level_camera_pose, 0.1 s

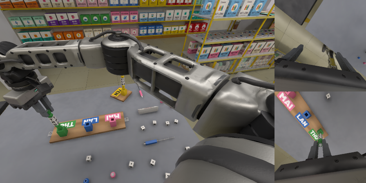R -329 332 277, 0 100 0, -17 0 -98, 15. L -506 297 -51, 0 100 0, 77 0 63, 110. Base. Camera 499, 0 65 76, 100 0 0
R418583319500600500483500402015 L374574237500600500577500563110 B500500500

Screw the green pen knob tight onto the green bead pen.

R418583319500600500463500407000
